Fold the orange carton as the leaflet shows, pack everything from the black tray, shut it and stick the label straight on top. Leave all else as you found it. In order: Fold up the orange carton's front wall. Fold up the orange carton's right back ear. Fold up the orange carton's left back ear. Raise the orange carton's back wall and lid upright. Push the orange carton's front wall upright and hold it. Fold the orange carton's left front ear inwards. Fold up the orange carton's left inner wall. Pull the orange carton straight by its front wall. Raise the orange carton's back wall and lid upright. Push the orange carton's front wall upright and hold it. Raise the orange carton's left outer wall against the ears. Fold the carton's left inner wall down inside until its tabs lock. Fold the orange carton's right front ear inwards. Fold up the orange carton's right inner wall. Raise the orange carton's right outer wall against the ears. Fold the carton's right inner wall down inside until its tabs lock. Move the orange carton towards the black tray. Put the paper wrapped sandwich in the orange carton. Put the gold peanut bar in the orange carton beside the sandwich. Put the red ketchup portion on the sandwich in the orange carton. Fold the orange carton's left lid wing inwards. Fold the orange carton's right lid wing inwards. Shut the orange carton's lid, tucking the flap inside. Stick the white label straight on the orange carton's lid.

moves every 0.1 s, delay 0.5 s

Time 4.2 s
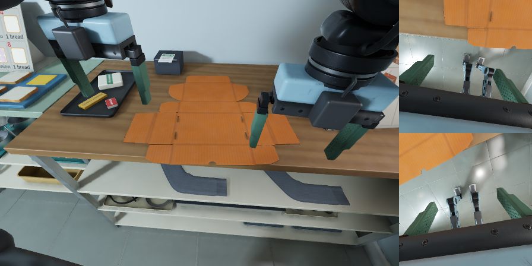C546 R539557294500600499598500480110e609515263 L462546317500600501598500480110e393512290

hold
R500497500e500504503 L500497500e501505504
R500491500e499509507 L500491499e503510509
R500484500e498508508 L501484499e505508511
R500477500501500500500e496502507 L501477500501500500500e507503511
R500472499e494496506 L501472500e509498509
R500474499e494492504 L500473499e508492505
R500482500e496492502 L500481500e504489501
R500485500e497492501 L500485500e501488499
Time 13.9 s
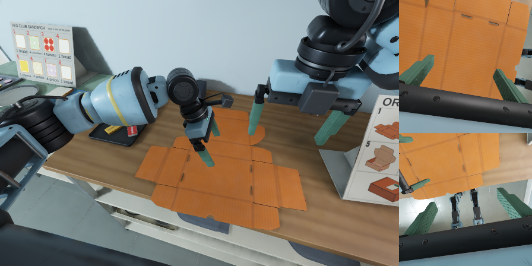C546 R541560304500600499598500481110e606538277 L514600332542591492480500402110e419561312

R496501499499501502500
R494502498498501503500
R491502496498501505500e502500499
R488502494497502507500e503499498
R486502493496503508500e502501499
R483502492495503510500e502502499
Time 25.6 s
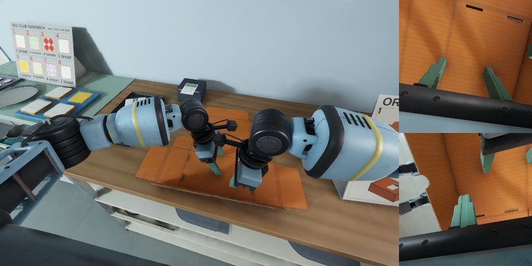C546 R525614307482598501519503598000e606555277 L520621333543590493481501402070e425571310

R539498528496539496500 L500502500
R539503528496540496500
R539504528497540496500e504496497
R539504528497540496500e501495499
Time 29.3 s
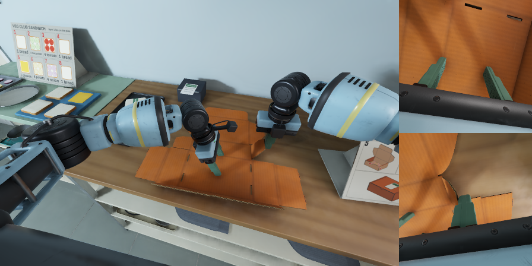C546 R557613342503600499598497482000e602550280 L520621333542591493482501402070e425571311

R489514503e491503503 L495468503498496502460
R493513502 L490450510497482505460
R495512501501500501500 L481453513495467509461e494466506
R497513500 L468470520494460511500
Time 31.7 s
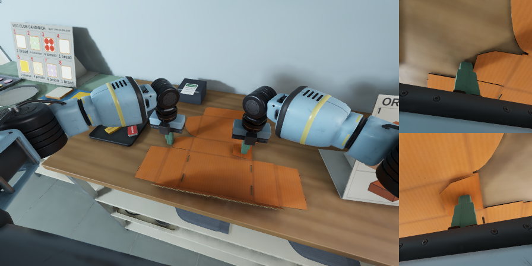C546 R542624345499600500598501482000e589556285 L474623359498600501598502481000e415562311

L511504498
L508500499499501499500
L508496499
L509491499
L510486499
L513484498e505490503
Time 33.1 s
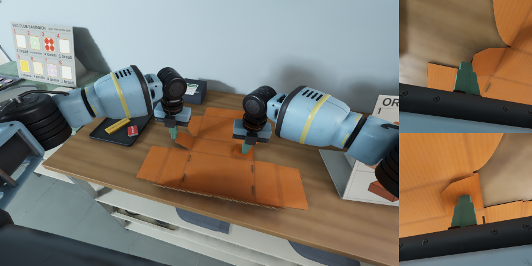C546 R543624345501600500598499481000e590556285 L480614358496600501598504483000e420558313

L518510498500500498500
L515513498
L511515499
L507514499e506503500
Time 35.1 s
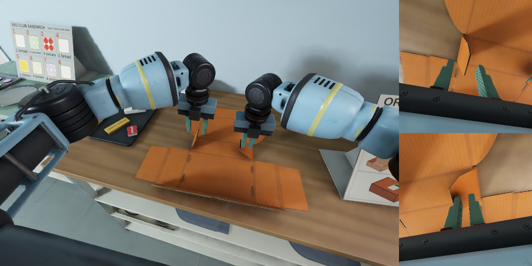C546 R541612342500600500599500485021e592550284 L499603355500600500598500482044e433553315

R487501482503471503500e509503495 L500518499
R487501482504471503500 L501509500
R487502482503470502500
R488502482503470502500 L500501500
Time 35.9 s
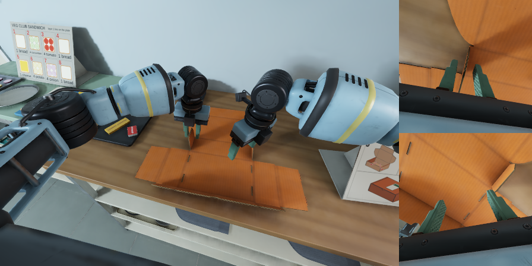C546 R532604328489599506578505563077e601547280 L495615358500600500598500482030e432558314

R484527495501485501500
R486530498500493500500
R488529501
R491524502
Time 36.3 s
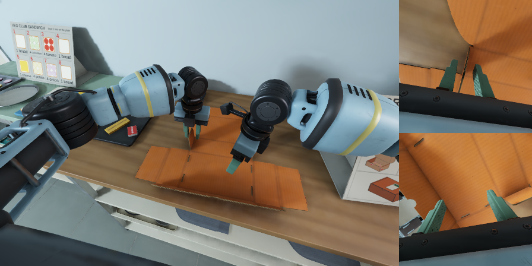C546 R527605321482598505541503591077e603551279 L495615358500600500598500482030e432558314

R493519501
R496516501
R498514501
R499513500500500500500
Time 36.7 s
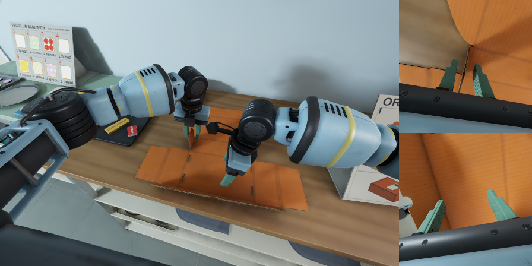C546 R520616318480598503518501598077e599556280 L495614358500600500598500482030e432558314

hold
R499513500
hold
hold
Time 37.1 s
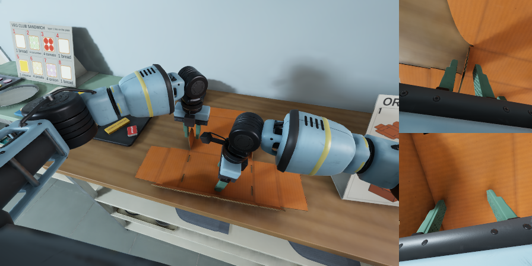C546 R517624319480598503518501598076e596561281 L495614358500600500598500482030e432558314

hold
hold
L499500503
hold
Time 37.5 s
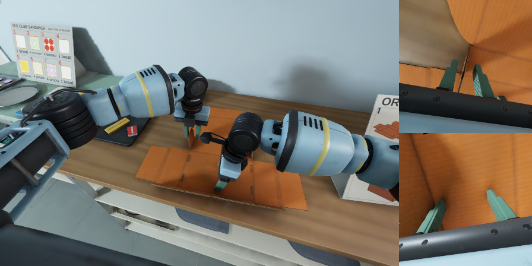C546 R517624319480598503518500598076e596561282 L495615358500600500598500482030e432558315

hold
L500501502
hold
L500501502500500500497
hold
L500501501500500500497
hold
L500501502500500500497
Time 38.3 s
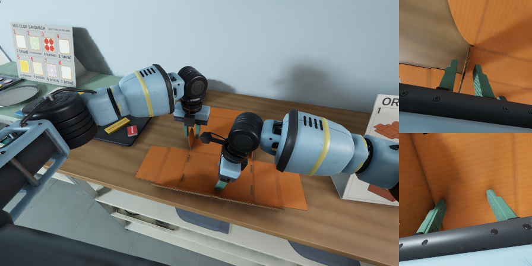C546 R517624319480598503518500598076e596561282 L495614359500600500598500482030e432558315

hold
L500501501500500500497
hold
L499501502499500500497
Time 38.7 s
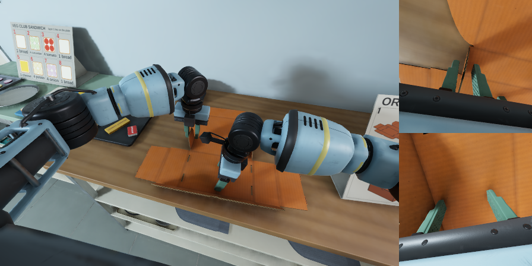C546 R517624319480598503518500598076e596561282 L495614359500600500598500482025e432558315

hold
L500500501500500500497
hold
L500501502500500500497
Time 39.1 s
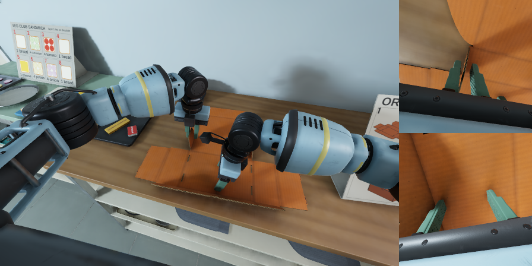C546 R517624319480598503518500598076e596561282 L495615359500600500598500482019e432558315

hold
L500501501500500500497
hold
hold
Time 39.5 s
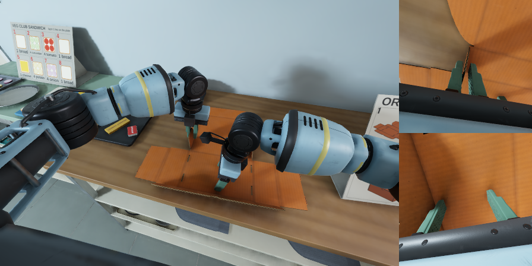C546 R517624319480598503518500598076e596561282 L495614358500600500598500482013e432558315

hold
L499500501
L500499500501501500500
L500496497503501500500
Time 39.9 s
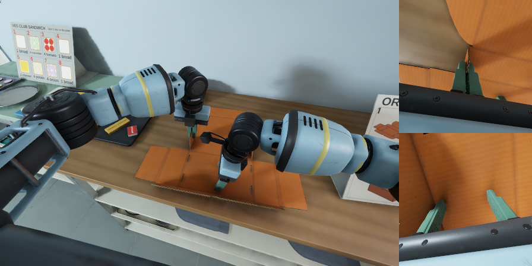C546 R517624319480598503518500598076e596561282 L495614359500600500598500482003e432558315

L499494494504500500500
L498494491505500499500
L497494489506501498500
L497494486506501499500
L497496483506500499500
L497497482507501498500
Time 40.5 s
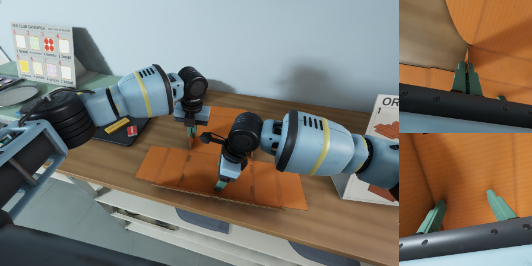C546 R517624319480598503518500598076e596561282 L495614358500600503598500481003e431558314

L497500481506501498500
L497503481506501499500
L497506481506501499500
L497508482506501499500e489502497
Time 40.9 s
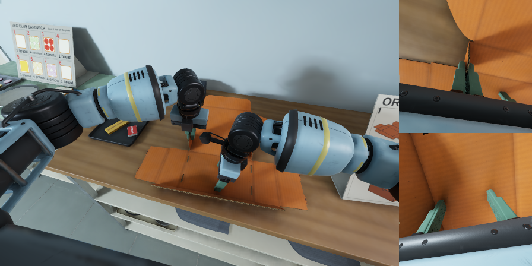C546 R517624319480598503517501598076e596561282 L494611353502599513598500482004e424558314

Re500504499 L498510484505501499500
L498512486505501499500
L498513487504501499500
L498513489503501500500
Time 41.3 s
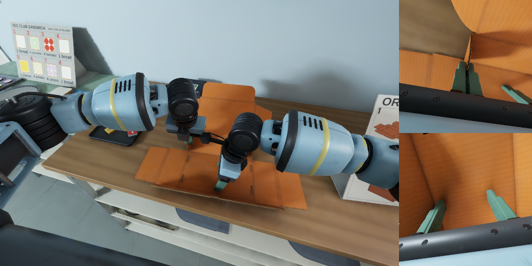C546 R517624319480598503517501599076e596561282 L493610346505596526598500482004e417558312

L499511492502501500500
L499510494501501500500
L499511495
L500512496
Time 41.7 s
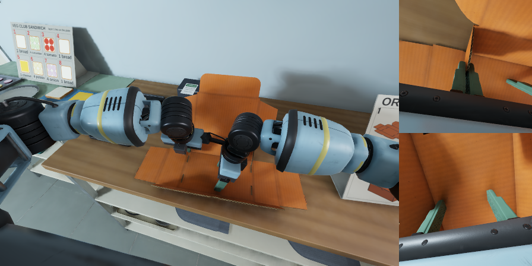C546 R517624319480598503517500599076e596561282 L492612340507593537598500482004e412559311

L500512498
L500510499
hold
hold
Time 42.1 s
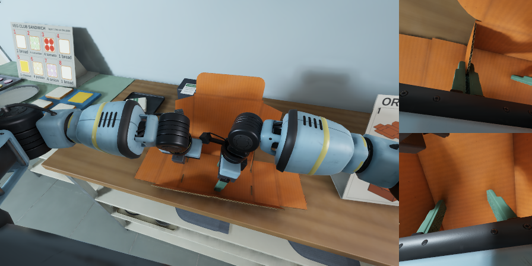C546 R517624319480598503517500599076e596561282 L491615337508590543598500482004e410562309

hold
L500510501
L500514500
L500515501
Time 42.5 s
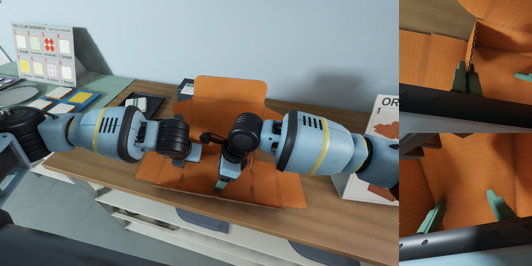C546 R517624319480598503517500599076e596561282 L491618336508590543598500482004e410563309

R501510501 L500515501
R503491501501501499500 L500515501
R507468500502501497534 L500516501499500501495
R514452496504501494500e510466499
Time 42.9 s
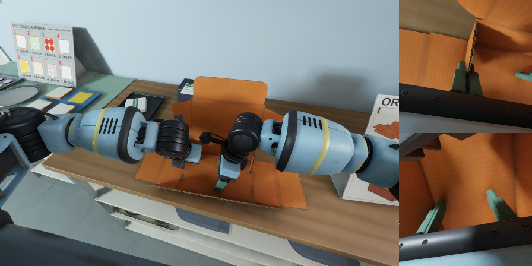C546 R517624319480598503517500599076e596561282 L491618336508590542598500481004e410564309

R522454491504501491500e514464496
R531462486504500491500e519469491 L499516501498501502500
R536469481504500491500
R539473478504500491500
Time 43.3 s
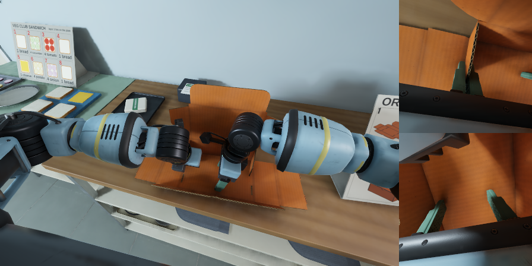C546 R517623319481598503517500598077e596560282 L491621335509590543598499481004e410566308

R537481477503500492500
R523507481
R508532488
R502540495499501499500e502518500
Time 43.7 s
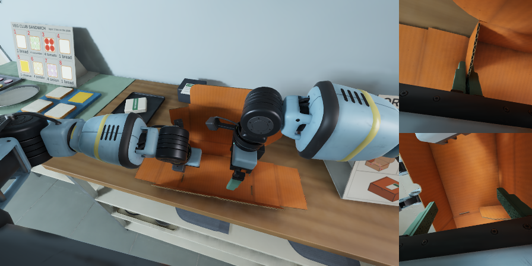C546 R527603315492599510518491598110e603546280 L491621335509590543598498482003e410566308

R501533501e498513502
R501518508
R502505514
R503499516
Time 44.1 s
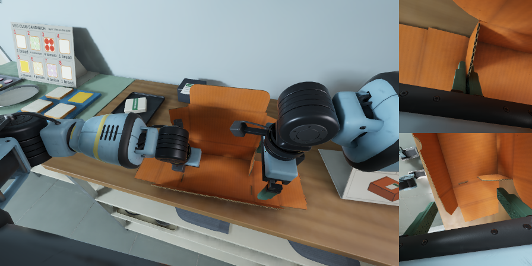C546 R540597305502599516516484597110e613540273 L491621335509590543598498483003e410566309

R503499516
R502499514
R502500511
R501501508
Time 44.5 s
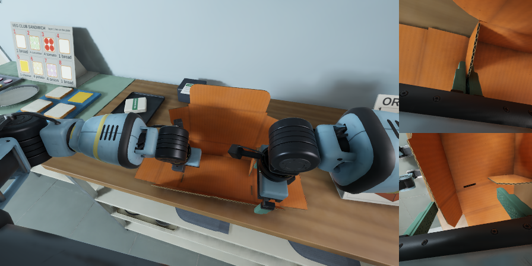C546 R541610304503599515517485597110e613546273 L491621335509590543598498483003e410566308

R501502504
hold
hold
R500502503
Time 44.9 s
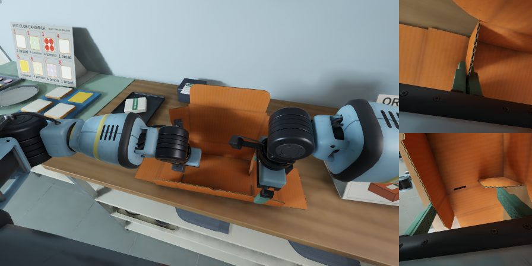C546 R542609310503599515517485597110e612546274 L491621335509590543598498483003e410566308

R500504505
R500509504
R500514503 L500514501498502503532
R501516503 L500508501
R502519502 L502501500e502495502
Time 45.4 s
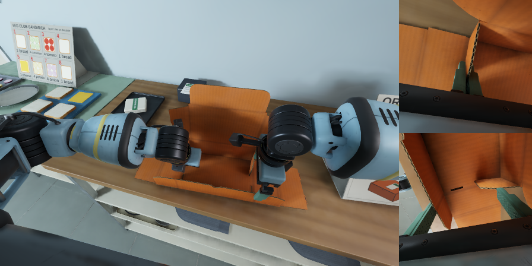C546 R542609311503599515517485597110e612546274 L491621335509590543598498483003e410566308

R503520501 L505494501498501500500
L504485503499500500535
L501470502499501500500
L500458501499505501500
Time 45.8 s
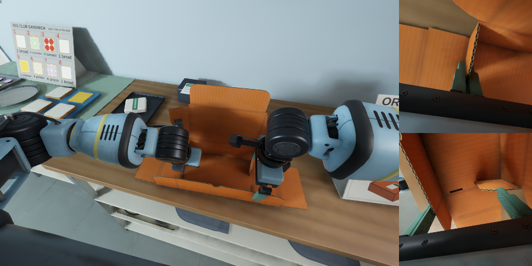C546 R542611312503599516517484597110e612548274 L491621335508590543598500483011e410566309

L498461495496518505500e493473501
L496471487493531509500e489474499
L492484479492537510500e486482496
L488494472491538510500
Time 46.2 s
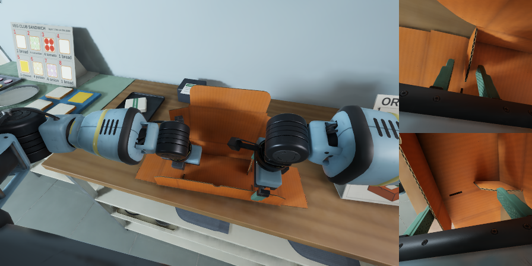C546 R542612313502598521517479596110e612549274 L491618335508591542598500482049e411563310

L486498469491538510500
L486500468491538510500
L486501467492538510500
L485502468492538510500
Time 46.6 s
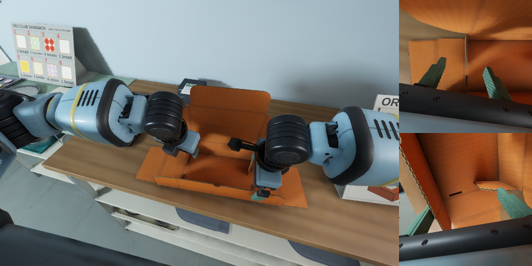C546 R542612313502598522517478596110e612549274 L490601331512593535590505456070e407553310

L484502469491538510500e499494499
L484504469492536510500e500494500
L486515472495524507500
L488530478497511503500
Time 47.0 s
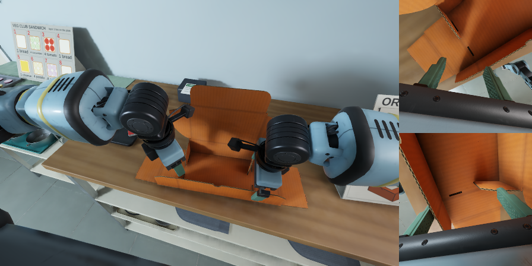C546 R542612313502598522517478596110e613549274 L484599317512598517549509413070e401549307

L491541494498503501500
L494543510
L498528523
L502510529
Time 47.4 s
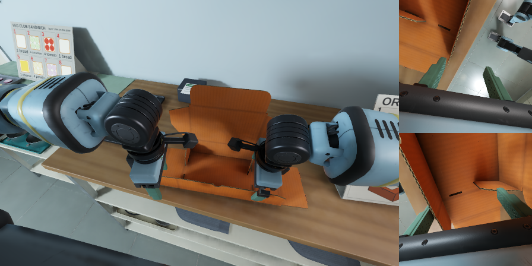C546 R542612313502598522517478596110e612549274 L477599301503600502492503400070e400547306

L510502529
R503517499 L517501527
L523501521e522496512
L526501515e525497512
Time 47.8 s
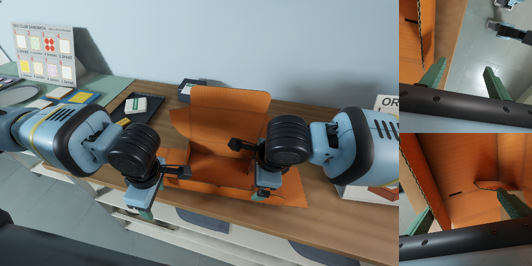C546 R542612313502598522517478596110e613549274 L473617299499600500482499402070e397557304

L527501507
L527500500
L525501494
L522501491500501500481
